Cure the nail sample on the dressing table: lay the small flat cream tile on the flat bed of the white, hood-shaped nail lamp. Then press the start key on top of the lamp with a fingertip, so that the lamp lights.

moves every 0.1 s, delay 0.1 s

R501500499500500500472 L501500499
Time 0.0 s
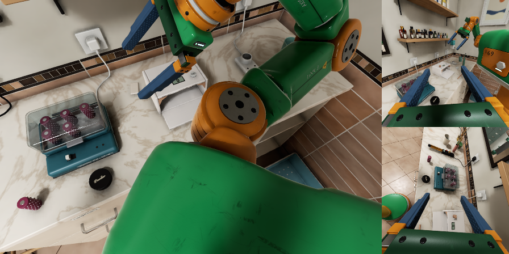C561 R474560309433574506466463587080e551550314 L425563241547507588588487454080e440579170

R498501506499502500500
R494503517498506500500
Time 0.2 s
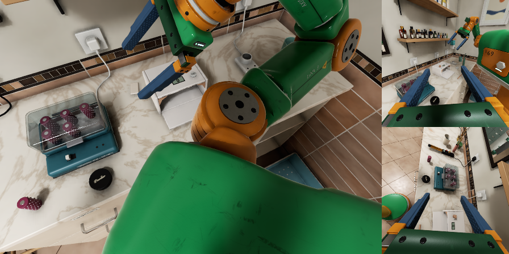C561 R474560309433574506467463587070e551550314 L425563241547507588588487454080e440579170

R488506529497511500500
R483509540497515500500
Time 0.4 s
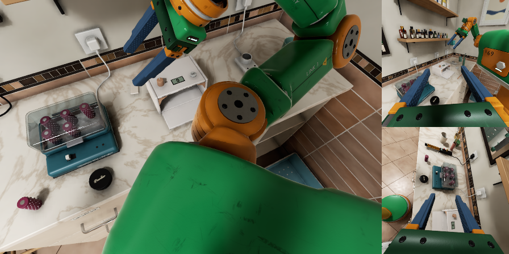C561 R471561316434575509474466590052e550548315 L425563241547507588588487454080e440579170

R480513546496517501500
R479516547496518501500
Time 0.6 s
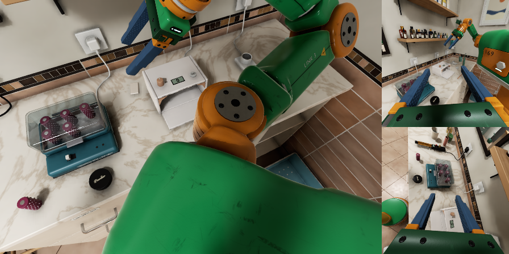C561 R468563324436575512481469593052e549547316 L425563241547507588588487454080e440579170

R478520545497519501500
R478524542497519501500
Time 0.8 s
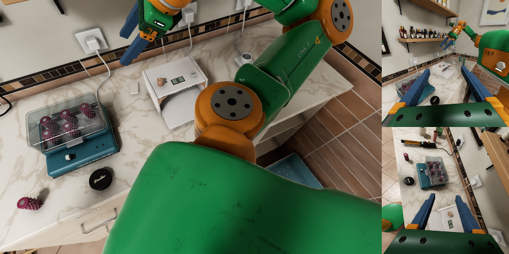C561 R463567334438576517494473596052e546545318 L425563241547507588588487454080e440579170

R479527539497519501500
R479530535496519501500
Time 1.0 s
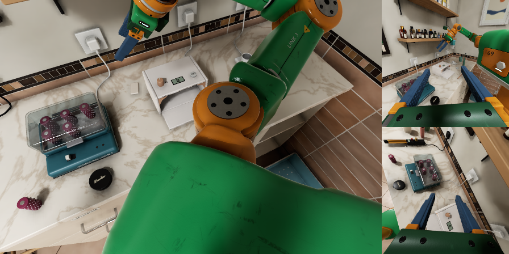C561 R456575345441577525510477597052e540544323 L425563241547507588588487454080e440579170

R480532531496519501500
R483533527496519500500
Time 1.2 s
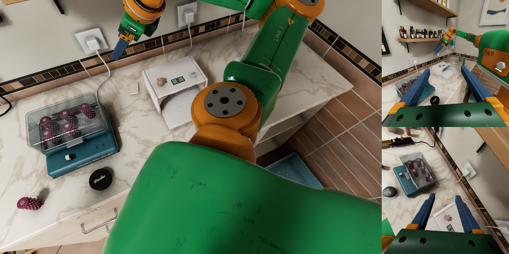C561 R453580350444578528520480596052e537544325 L425563241547507588588487454080e440579170

R485534523496520500500
R486535520497520501500
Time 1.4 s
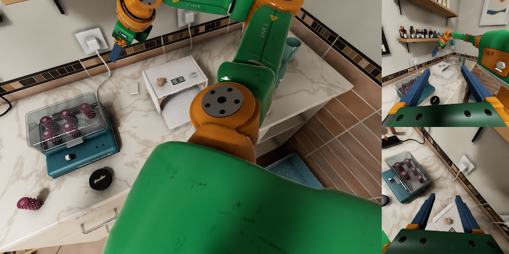C561 R448590357450580534537484592052e528546329 L425563241547507588588487454080e440579170

R488534517496519501500
R491532513496518501500
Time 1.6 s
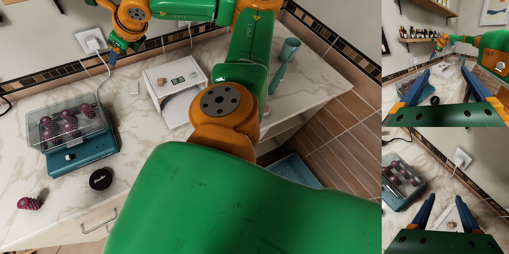C561 R446596360454580537546486588052e525547330 L425563241547507588588487454080e440579170

R493532510496519500500
R496531507496519500500
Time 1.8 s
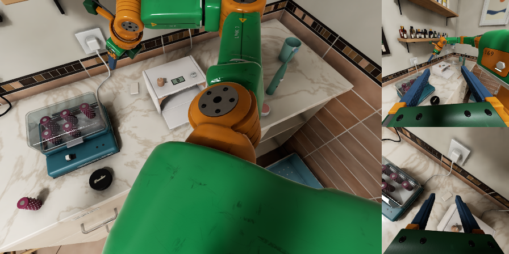C561 R444603363459582540558489581052e520550332 L425563241547507588588487454080e440579170

R499529502495519500500
R502526498495519500500
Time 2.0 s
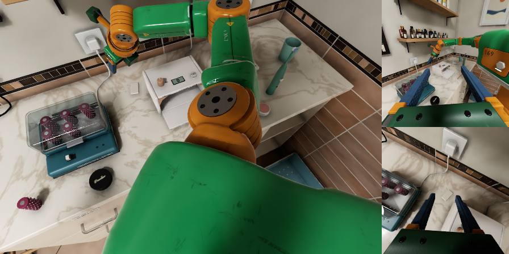C561 R443610364465583543569492572052e515553332 L425563241547507588588487454080e440579170

R503525497495519501500
R503525497495518501500
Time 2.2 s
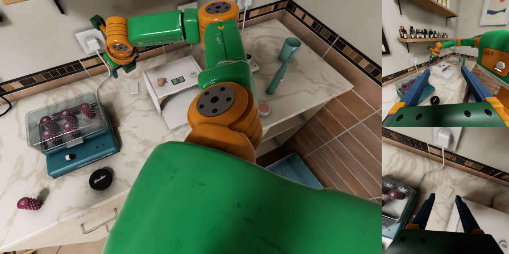C561 R443616364471585544578495562052e511555332 L425563241547507588588487454080e440579170

R501525500495518500500e479509498
R498527504495518500500
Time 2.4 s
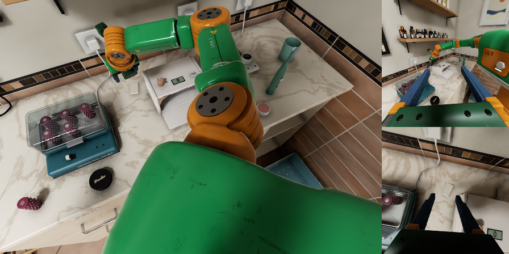C561 R444622364477587544586497551052e508557332 L425563241547507588588487454080e440579170

R495526507496517500500
R495525508496516500500
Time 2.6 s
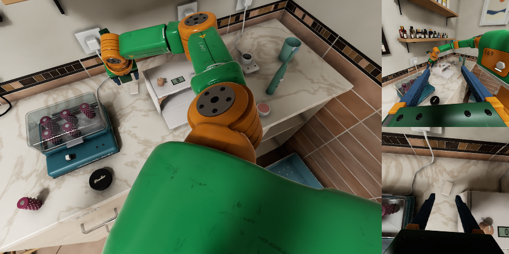C561 R443628366483589543592499539052e503560331 L425563241547507588588487454080e440579170

R495520507496514500500
R497513505498510500500
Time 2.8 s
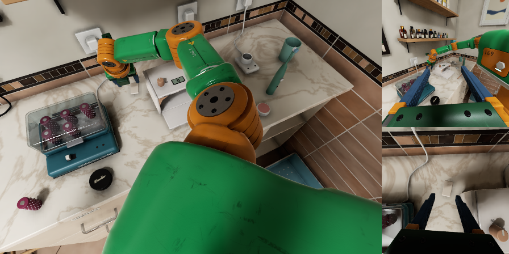C561 R442633367489590542596499527052e497563329 L425563241547507588588487454080e441579170

R499506502499505501500
R500502500
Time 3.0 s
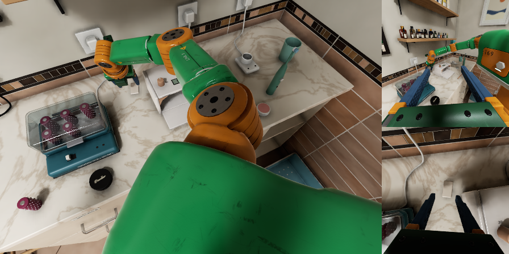C561 R441636368492591541598500521052e493565327 L425563240547507588588487454080e441579169

hold
hold
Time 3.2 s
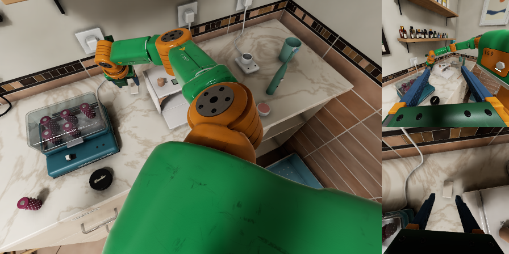C561 R441636369491591541598500521052e492565327 L425563240547507588588487454080e441579170

hold
hold
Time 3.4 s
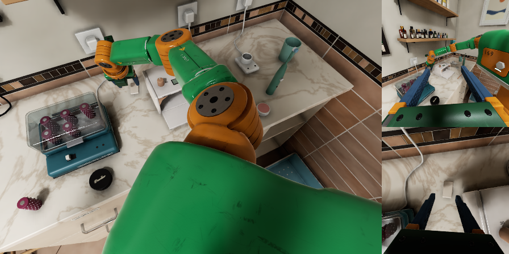C561 R441636369491591541598501521052e492565327 L425563240547507588588487454080e440579170

hold
R502498498
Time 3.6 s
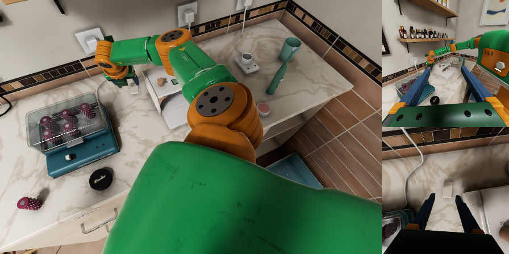C561 R441636369491591541598500521052e492565327 L425563240547507588588487454080e441579170

hold
hold
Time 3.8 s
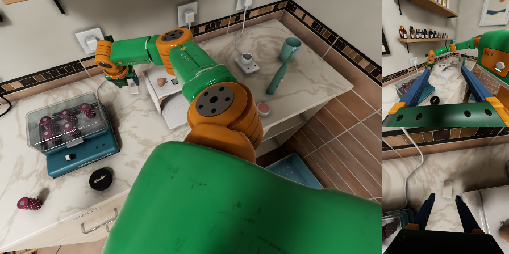C561 R441636368491591541598500521052e492565327 L425563240547507588588487454080e441579170

hold
R501501500
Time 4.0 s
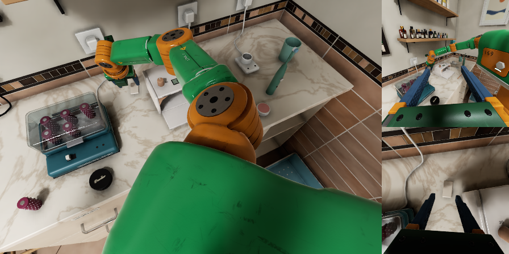C561 R441636368491591541598500521052e492565327 L425563240547507588588487454080e440579170

R502509505502501500500
R503518509503502500500
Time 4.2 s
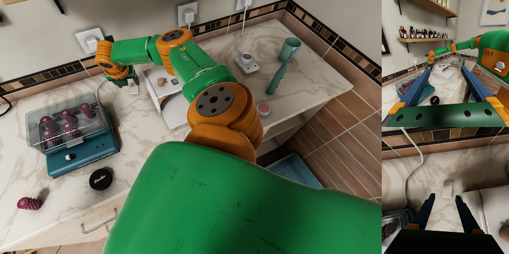C561 R441636369491591541598500521052e492565327 L425563240547507588588487454080e440579170

R502523508503501501500
R502525505
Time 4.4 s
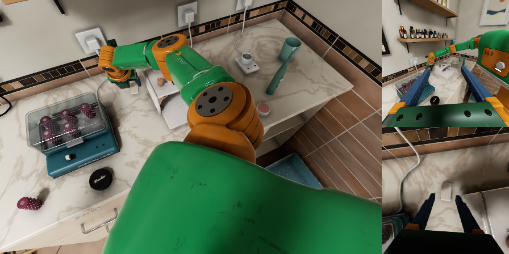C561 R442641371492590543598500519052e490567326 L425563241547507588588487454080e440579170

R501520502
R501513499
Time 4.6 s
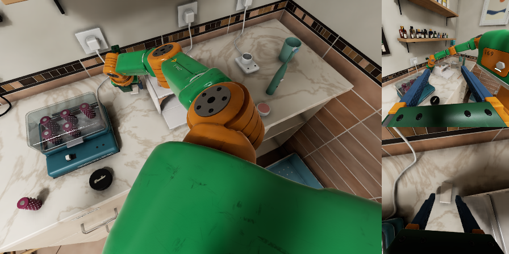C561 R442648372491589544598500519052e487571322 L425563240547507588588487454080e441579169

R501506498
hold
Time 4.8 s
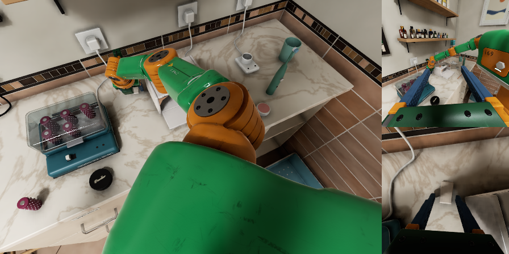C561 R442649372491589544598500519052e486572321 L425563240547507588588487454080e441579170

hold
R501499499500500500460
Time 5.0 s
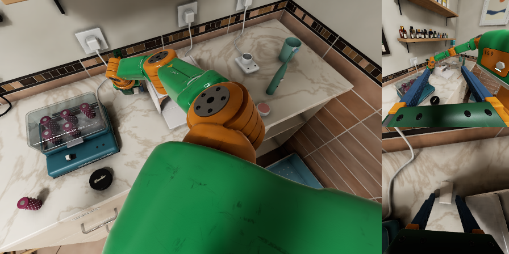C561 R442649372491589544598500519052e486572321 L425563240547507588588487454080e441579170

R501499499500500500460
R500499499501500500460
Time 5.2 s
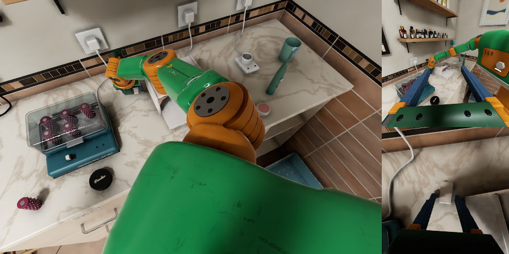C561 R442649372491589544598500519037e485572321 L425563240547507588588487454080e440579170

R501499499501500500490
R501499498500500500490
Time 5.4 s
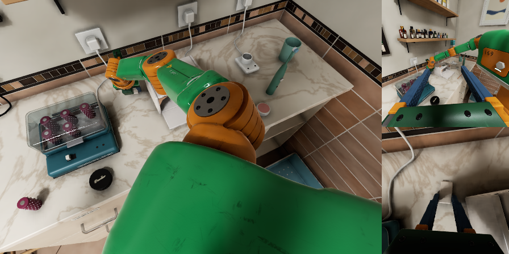C561 R442649373491589545598500519033e485572321 L425563240547507588588487454080e440579170

R502499498500500500490
hold
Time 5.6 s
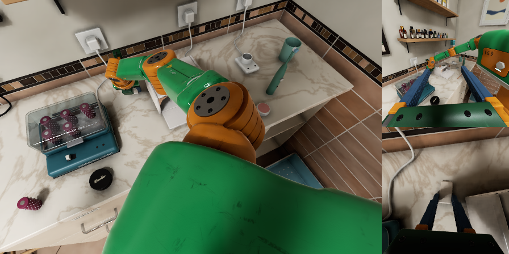C561 R442649372491589545598500519033e485572321 L425563240547507588588487454080e441579170

hold
hold
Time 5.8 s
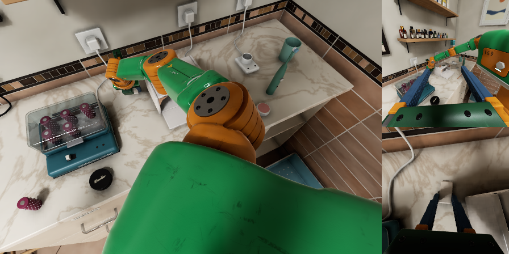C561 R442649372491589545598500519033e486572321 L425563240547507588588487454080e440579170

R501499499
hold
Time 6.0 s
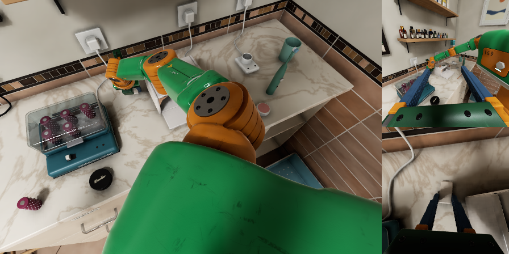C561 R442649372491589545598500519033e486572321 L425563240547507588588487454080e440579170

hold
R502489495
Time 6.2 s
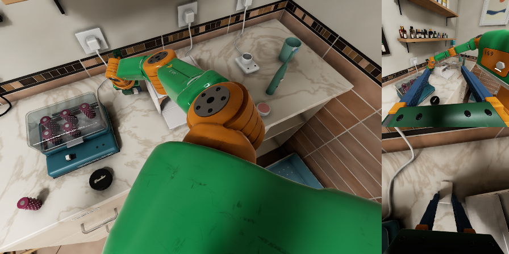C561 R442649373491589545598500519033e485572321 L425563240547507588588487454080e441579170

R503479491
R508471482499500500500
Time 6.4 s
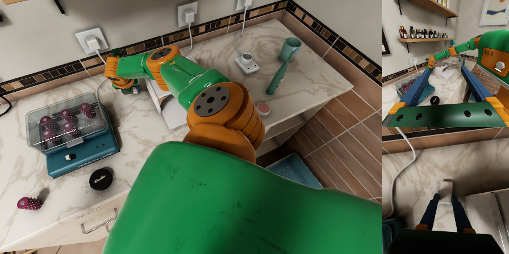C561 R442646371491589545598500519033e487571322 L425563240547507588588487454080e441579170

R512467472
R516475462499498499500
